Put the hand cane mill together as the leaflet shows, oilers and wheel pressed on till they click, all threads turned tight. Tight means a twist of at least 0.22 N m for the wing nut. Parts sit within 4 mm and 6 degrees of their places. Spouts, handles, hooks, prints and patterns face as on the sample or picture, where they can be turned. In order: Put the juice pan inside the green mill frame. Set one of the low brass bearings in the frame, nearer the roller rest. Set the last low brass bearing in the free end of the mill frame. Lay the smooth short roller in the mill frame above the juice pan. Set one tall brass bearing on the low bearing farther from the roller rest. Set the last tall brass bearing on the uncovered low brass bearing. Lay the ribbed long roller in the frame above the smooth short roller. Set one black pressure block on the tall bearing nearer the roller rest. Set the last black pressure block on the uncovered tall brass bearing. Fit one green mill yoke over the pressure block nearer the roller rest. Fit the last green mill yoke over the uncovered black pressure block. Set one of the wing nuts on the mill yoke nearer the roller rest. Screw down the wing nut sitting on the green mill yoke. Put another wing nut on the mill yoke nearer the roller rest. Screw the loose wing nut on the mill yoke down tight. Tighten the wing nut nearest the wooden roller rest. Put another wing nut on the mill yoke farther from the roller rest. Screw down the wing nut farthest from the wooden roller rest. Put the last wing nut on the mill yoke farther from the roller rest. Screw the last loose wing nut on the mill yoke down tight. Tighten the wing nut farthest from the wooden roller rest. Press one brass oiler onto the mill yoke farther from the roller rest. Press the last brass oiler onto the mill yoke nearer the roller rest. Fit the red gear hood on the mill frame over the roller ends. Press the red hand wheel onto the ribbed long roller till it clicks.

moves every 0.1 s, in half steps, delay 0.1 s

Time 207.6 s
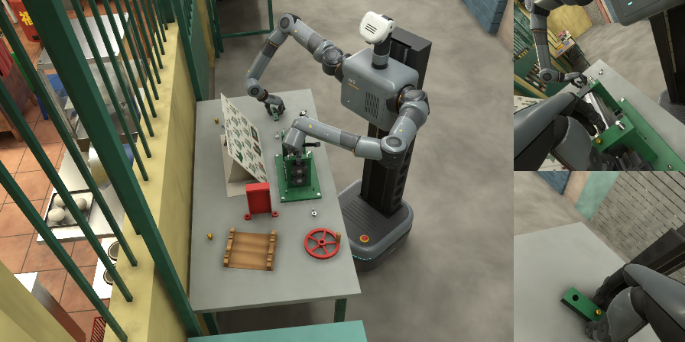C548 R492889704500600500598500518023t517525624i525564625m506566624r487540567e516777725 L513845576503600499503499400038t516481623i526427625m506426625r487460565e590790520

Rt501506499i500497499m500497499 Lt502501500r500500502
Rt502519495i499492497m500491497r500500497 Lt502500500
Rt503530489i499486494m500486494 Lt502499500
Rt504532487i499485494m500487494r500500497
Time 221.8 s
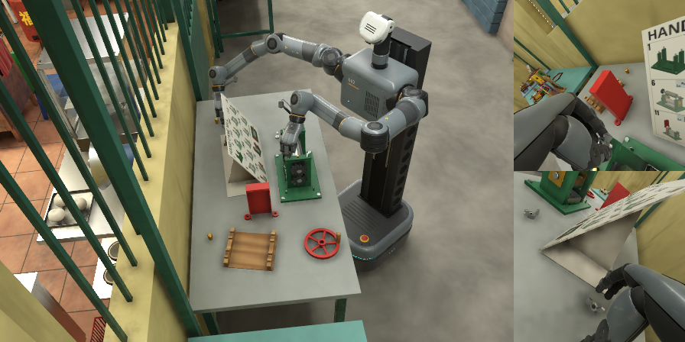C548 R427880692500600500502500400072t517502624i528590625m506591625r487540566e500791711 L503836576500600500546500589008t517468623i524442625m506443624r486457556e577781531

L499508493500500503500
L501510494
L500510497
L500512500
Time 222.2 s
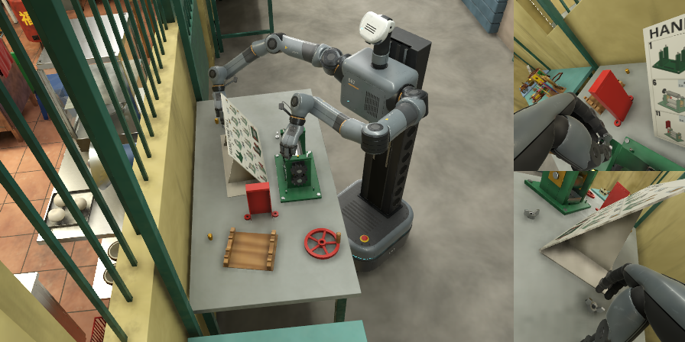C548 R427880692500600500502500400072t517502624i528590625m506591625r487540566e500791711 L503838574499600500546501589008t517468623i524442625m506443624r486457556e577782530

L500500500t502484495i499509497m500506497
L500494497t502483495m500507497
Li499509496
hold
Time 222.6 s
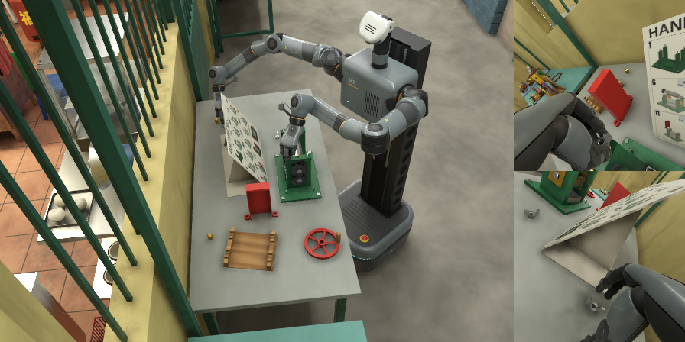C548 R427880692500600500502500400072t517502624i528590625m506591625r487540566e500791711 L502838575499600500546501589008t517468623i524443625m506444624r486457556e577783530

hold
hold
Lt502486495i499507497m500505497
L500500497499500498500t502487496i500507498m500505498
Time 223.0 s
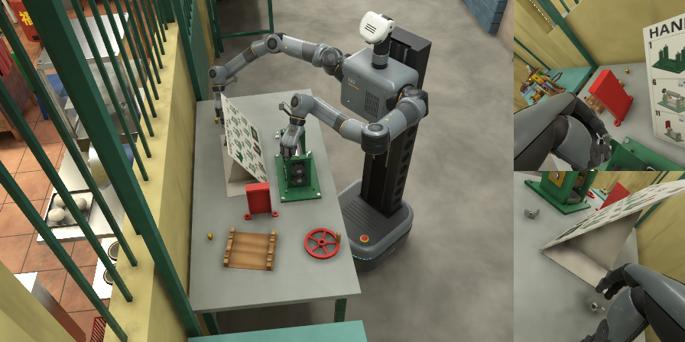C548 R427880692500600500502500400072t517502624i528590625m506591625r487540566e500791711 L503838575499600500546501589008t517468623i524443624m506444625r486457556e577783530

L499500498497500497500
L500506500t502486496
L500510500499500498500t502484495i499508497m500507497
L500512497t502486496m500506497
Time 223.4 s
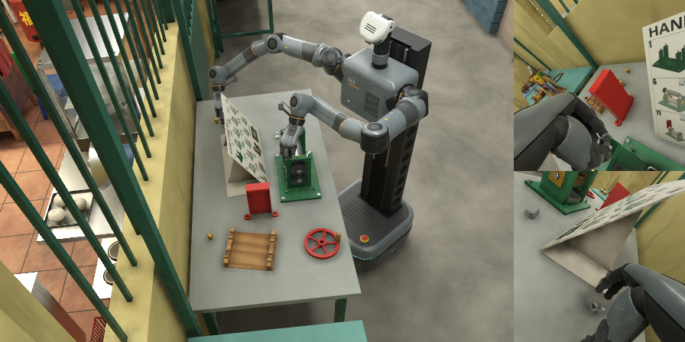C548 R427880692500600500502500400072t517502624i528590625m506591625r487540566e500791711 L502838574500600499546501589008t517468623i524443624m506443625r486457556e577783530

L500496497t502484495
hold
hold
hold
